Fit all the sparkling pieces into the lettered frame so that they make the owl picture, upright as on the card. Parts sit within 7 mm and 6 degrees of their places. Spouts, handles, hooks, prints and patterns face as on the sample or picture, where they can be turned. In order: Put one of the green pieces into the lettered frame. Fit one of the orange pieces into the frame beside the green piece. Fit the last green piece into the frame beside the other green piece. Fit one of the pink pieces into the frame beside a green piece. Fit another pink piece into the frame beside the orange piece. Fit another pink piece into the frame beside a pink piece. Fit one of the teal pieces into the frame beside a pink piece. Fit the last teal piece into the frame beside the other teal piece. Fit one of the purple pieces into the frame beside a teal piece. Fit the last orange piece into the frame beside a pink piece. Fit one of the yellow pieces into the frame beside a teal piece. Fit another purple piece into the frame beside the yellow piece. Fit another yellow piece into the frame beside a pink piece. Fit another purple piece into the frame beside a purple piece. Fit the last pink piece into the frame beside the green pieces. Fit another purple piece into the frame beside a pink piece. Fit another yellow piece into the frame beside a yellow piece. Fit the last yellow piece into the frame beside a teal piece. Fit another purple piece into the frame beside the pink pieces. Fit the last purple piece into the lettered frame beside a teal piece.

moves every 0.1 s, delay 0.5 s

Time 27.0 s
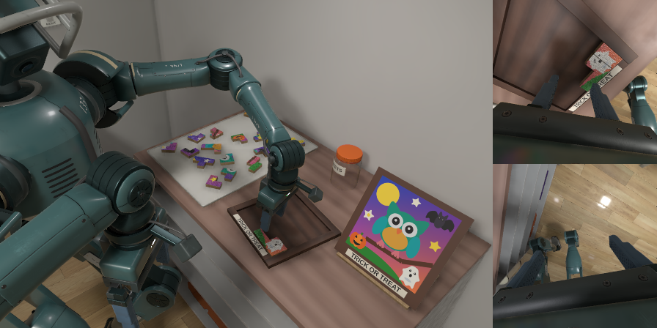C537 R463628336500600500479500402110e415585279 L515677426490599507448501415055e485601485

L494499546500470498500e472497535
L493499546501470498500
L493498545501470498500
L494498545501470498500
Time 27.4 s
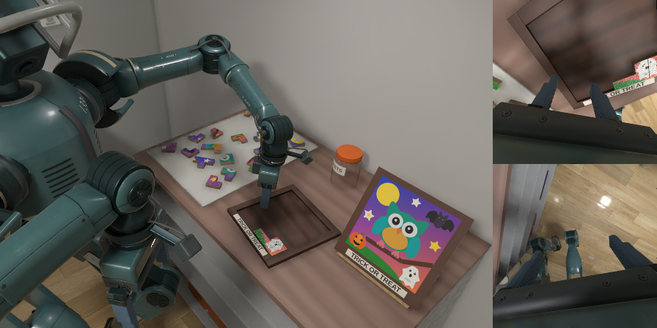C537 R463628336500600500479500402110e415585279 L512677446492600501493500400055e475600505

L494500543501471499500
L494501540502474499500
L495502534502478499500
L496503527501483499500
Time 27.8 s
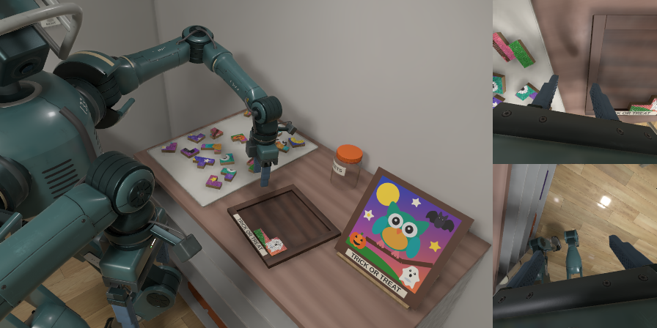C537 R463628336500600500479500402110e415586280 L509676467496600498539500408055e462600520

L497505519501488500500
L498506513501492500500
L499508506
L500508502500499500500
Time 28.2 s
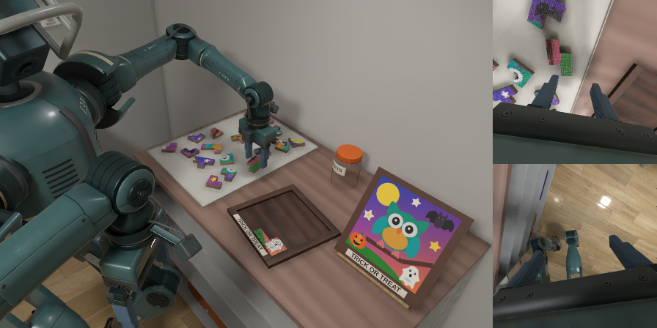C537 R463628336500600500479500402110e415586280 L506676484499600499572500430055e449602529

L500505500
L500502499
hold
hold
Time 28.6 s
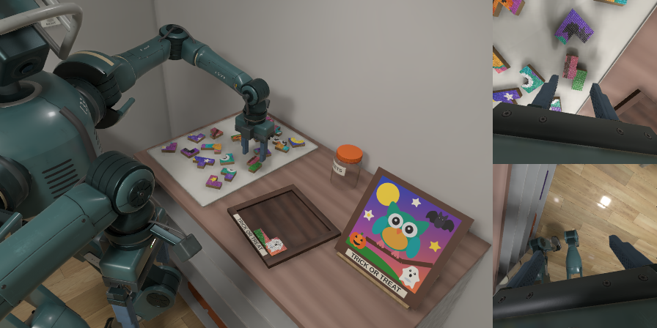C537 R463628336500600500479500402110e415586280 L505679490499600500580501440055e446604531

L500506501
L500511502501499500500
L501512501
L501509500
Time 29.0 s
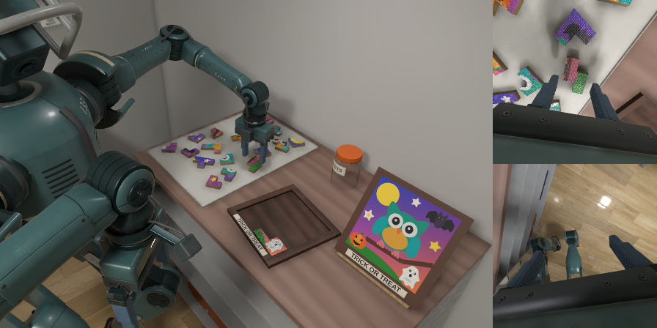C537 R463628336500600500479500402110e415586280 L505680490499600500580501441055e446604531

L500506500
hold
hold
L500499500500500500487
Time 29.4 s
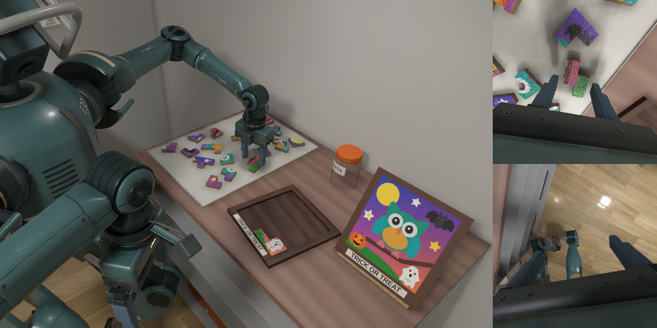C537 R463628336500600500479500402110e415586280 L505684490499600501581501441055e447605530

hold
hold
hold
hold
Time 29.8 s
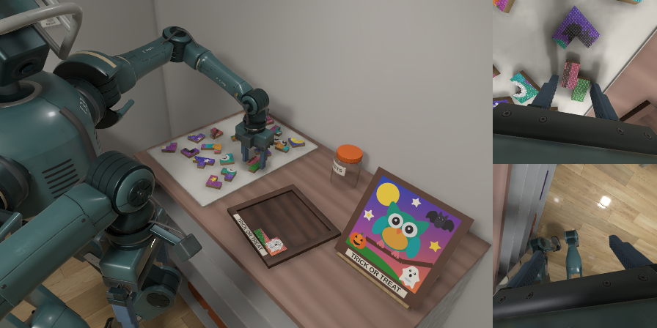C537 R463628336500600500479500402110e415586280 L505686490499600501581501441055e448605530

L500500500500500500497
L500500500500500500497
L500500500500500500497
hold
L500499500
L500492500
L500484499499501500500e496494501
L500485496500504500500
L500491491500508500500
L501494484500514500500
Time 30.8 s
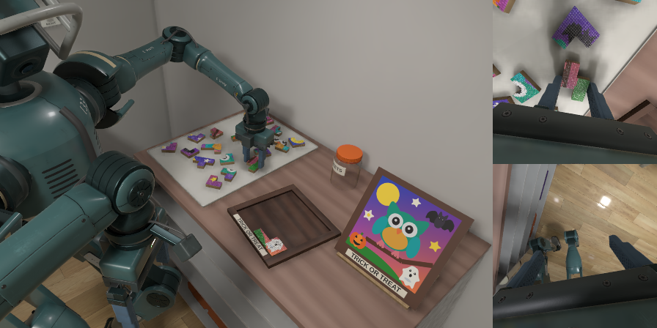C537 R463628336500600500479500402110e415586280 L505685490499600501581501441044e447605530

L501494479500519500500
L501496474500523500500
L501498470500526500500
L501498467500529500500
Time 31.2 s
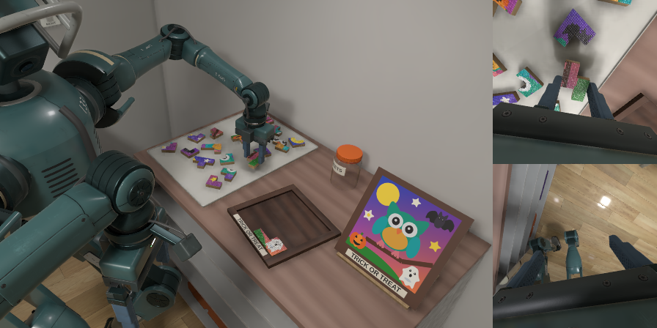C537 R463628336500600500479500402110e415585280 L505680489499600501578501438044e447603530

L501498466500530500500e520493485
L501499466500530500500
L501499466500530500500
L500499465499531500500
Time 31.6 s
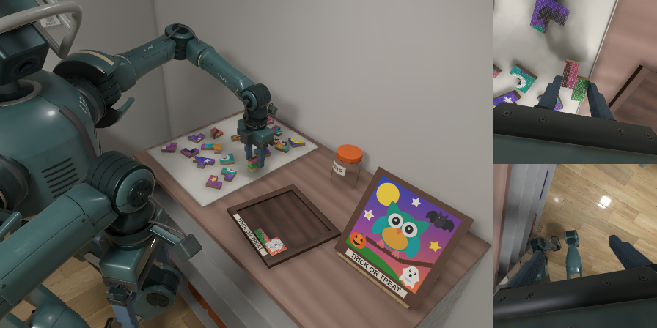C537 R463628336500600500479500402110e415585279 L506678479499600501556501417044e453602526

L501499465499531500500
L501499465500531500500
L501499466500531500500
L501499466499530500500
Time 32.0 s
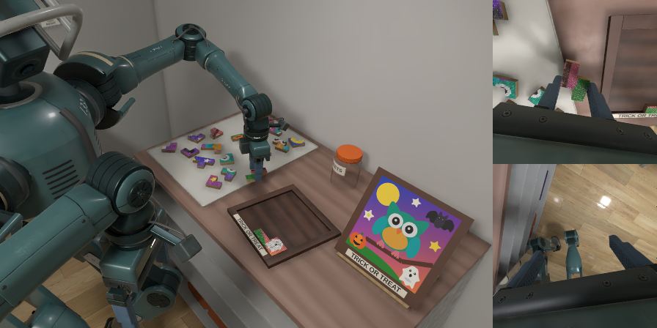C537 R463628336500600500479500402110e415586280 L506677464499600501513501401044e463600519

L501500466499529500500e518498474
L501501468500528500500e517497473
L501501471500526500500
L501502476500522500500
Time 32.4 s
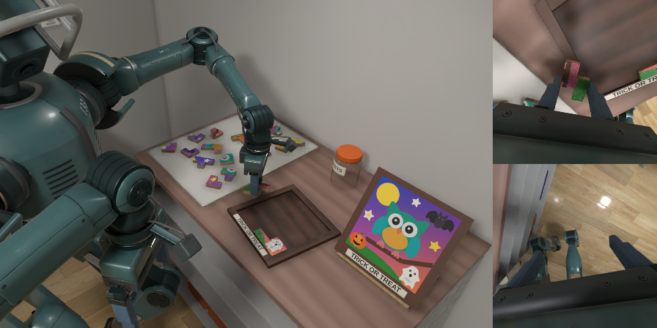C537 R463628336500600500479500402110e415586280 L506677449499600501465500406044e472599509

L501503480500518500500
L500505486500513500500
L500506491499508499500
L500507496499504499500
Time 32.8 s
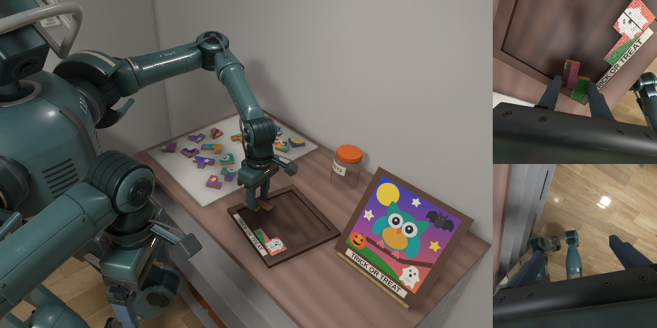C537 R463628336500600500479500402110e415586280 L507677434499600501428500430044e479599498

L500508499500501500500
L500506500
hold
hold
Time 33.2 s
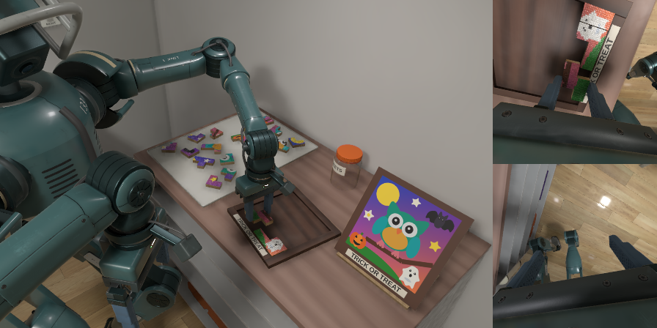C537 R463628336500600500479500402110e415586280 L507679426499600501413499450044e482600492

hold
L501501500
L501503500
L500505500
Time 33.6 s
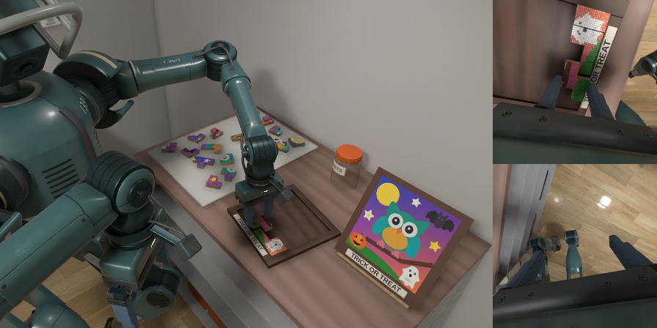C537 R463628336500600500479500402110e415586280 L507682426499600500412500452044e482601492

L500505500
L500506499
L499506499
L499505499
L500503500500499500500
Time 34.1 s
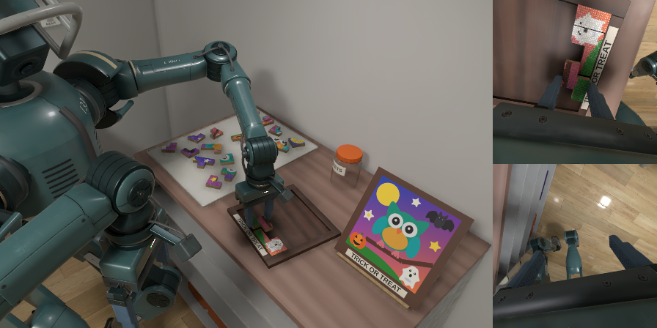C537 R463628336500600500479500402110e415586280 L507682426499600500412500452044e482602491

L500501500
hold
hold
L500501500500500500504
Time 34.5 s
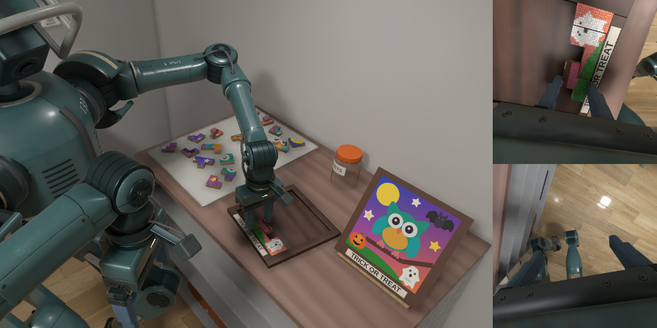C537 R463628336500600500479500402110e415586280 L507685426499600500412500452044e483603491

hold
hold
hold
hold
hold
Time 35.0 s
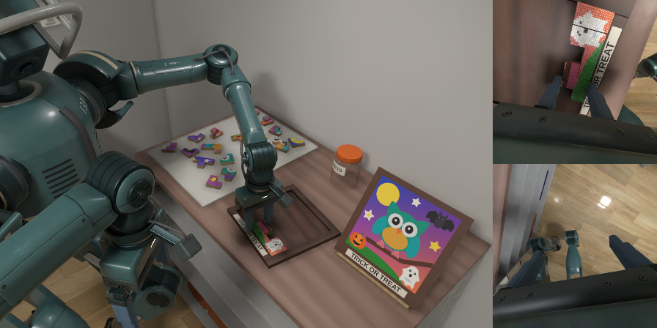C537 R463628336500600500479500402110e415586280 L507685425499600501413500451044e483603491

L500491500
L500483501500500500484
L500485508499498500500
L501491516499494499500
L502493526498490498500
L502494535497487498500e481494533
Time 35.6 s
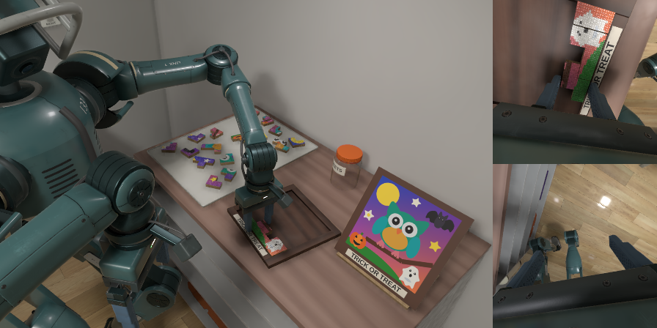C537 R463628336500600500479500402110e415586280 L507685425499600501413500451048e483603491

L503496544496484497500
L504497550496481497500
L504498555496479496500
L504498558496478495500
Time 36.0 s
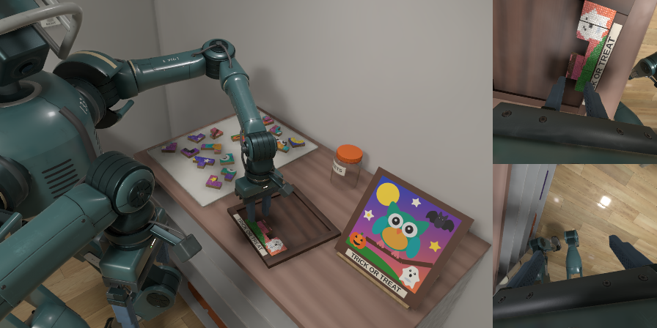C537 R463628336500600500479500402110e415586280 L508679430501600499416500446032e479601499

L504498559496478495500
L505499559497478495500
L505499560498478494500
L505499560499478494500
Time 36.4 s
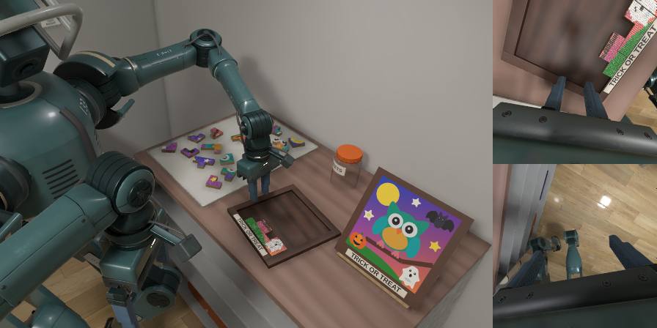C537 R463628336500600500479500402110e415586280 L509677450506600494433500425032e465601517

L505498560499478494500
L505498561499478493500
L504498561500478493500
L504498560501478494500
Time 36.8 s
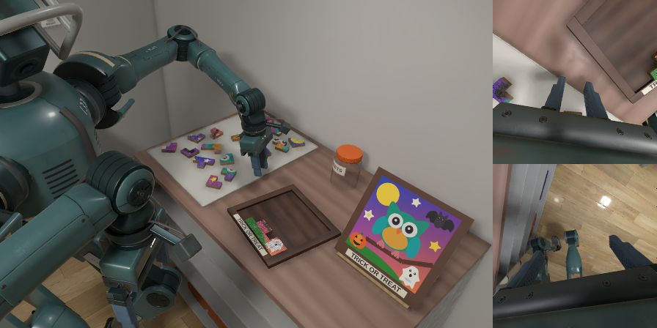C537 R463628336500600500479500402110e415586280 L511677477517598492462499407032e445604531

L504498561501478494500
L504498561501478494500
L504499558502480494500
L503501553503482495500
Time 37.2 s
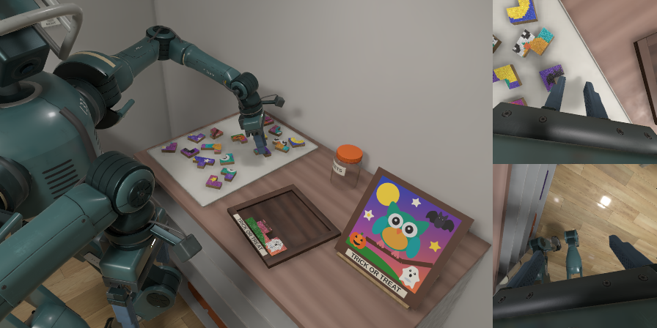C537 R463628336500600500479500402110e415586280 L513676504529596498495500400032e430607537

Re501500500 L503502545502484495500e496504500
L502503536502487496500
L502504525502491497500
L500506516501494499500
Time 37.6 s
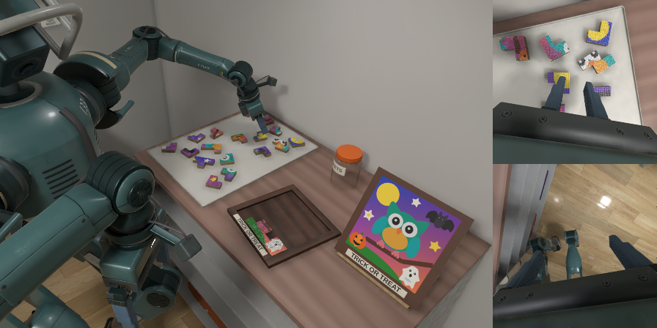C537 R463628336500600500479500402110e415586280 L514675530536593510528500404032e423607538

L501507508
L500508502500499500500
hold
hold
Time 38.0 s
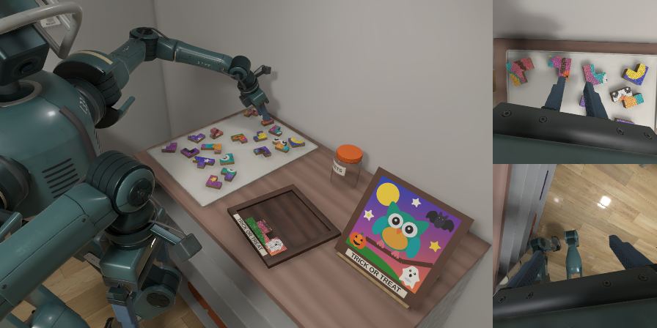C537 R463628336500600500479500402110e416586279 L515676549538590522549500413032e422608538

L500500500
hold
L500502500
L500507499
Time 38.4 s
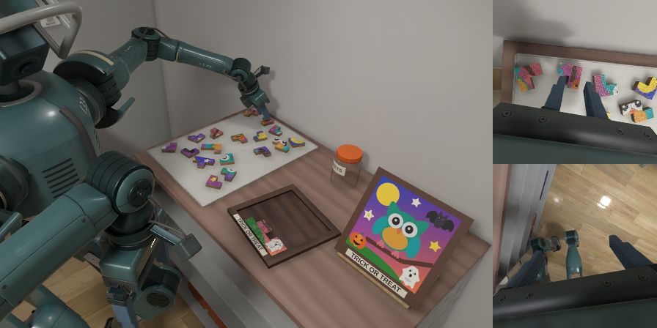C537 R463628336500600500479500402110e416586279 L515679552538590524552500415032e423608538

L500511500501499500500
L500512500
L500511500
L500506500
hold
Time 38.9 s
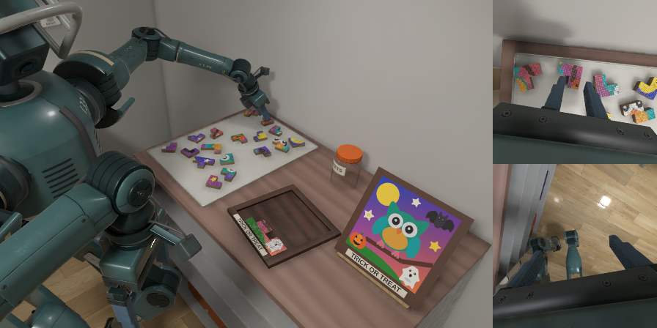C537 R463628336500600500479500402110e416586279 L515680552538590524552500415032e423608538

hold
L500500500500500500487
hold
hold
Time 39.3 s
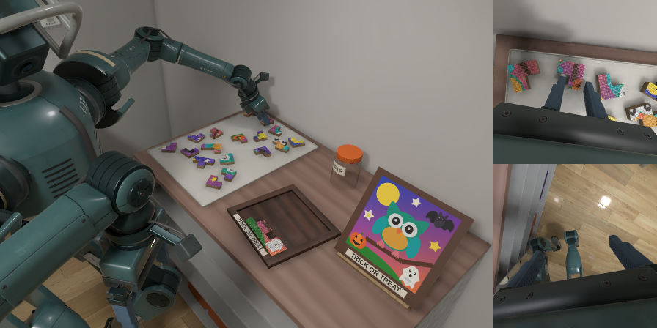C537 R463628336500600500479500402110e416586279 L515685552538589525553501415032e425608538

hold
hold
L500500500500500500497
hold
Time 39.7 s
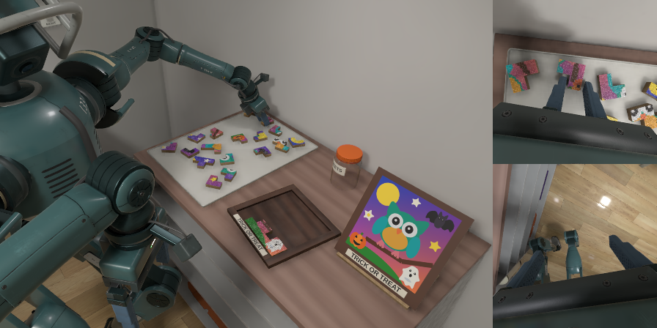C537 R463628336500600500479500402110e416586279 L515685552538589525553501415022e425608538

hold
L500492500
L500484498500501500500
L499485492500504500500
L499490484500506500500
L498493473500511500500
L497495463500515500500
L497497454500518500500
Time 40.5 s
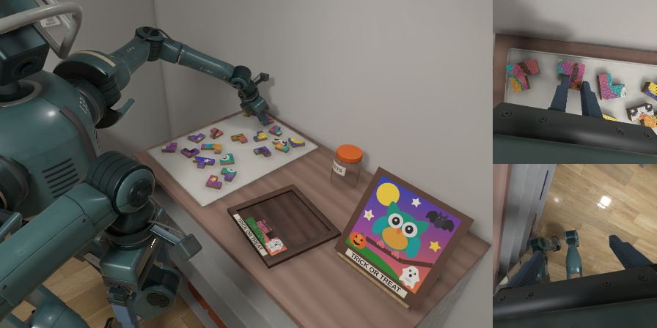C537 R463628336500600500479500402110e416586279 L515683552538589525553501415021e424608538

L497497447500521500500
L495498442499524500500e498503499
L495499441499525500500
L495499439500525500500
